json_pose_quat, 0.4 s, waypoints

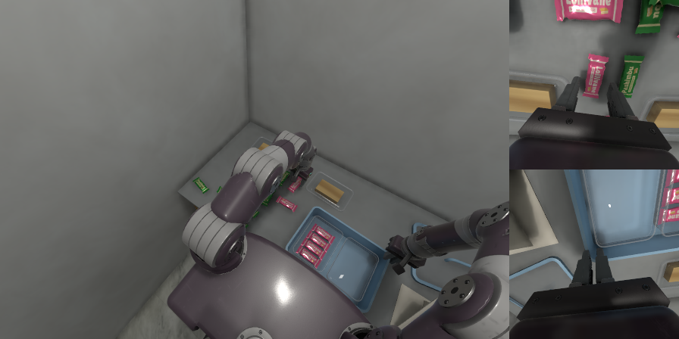R 414 -260 132, 0 0 -100, 5 100 0, 12. L 555 183 53, 0 0 -100, 11 99 0, 52. Base. Camera 1 41 936, 45 33 -83, 58 -81 0
{"right": {"position": [0.414, -0.260, 0.132], "rotation": [0.001, 0.026, 1.000, 0.000], "gripper": 0.012}, "left": {"position": [0.555, 0.183, 0.053], "rotation": [0.000, 0.057, 0.998, 0.000], "gripper": 0.052}, "base": [0.000, 0.000, 0.000]}

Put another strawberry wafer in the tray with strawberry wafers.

{"right": {"position": [0.415, -0.260, 0.132]}, "left": {"position": [0.556, 0.183, 0.019], "rotation": [0.003, 0.057, 0.998, 0.000]}}
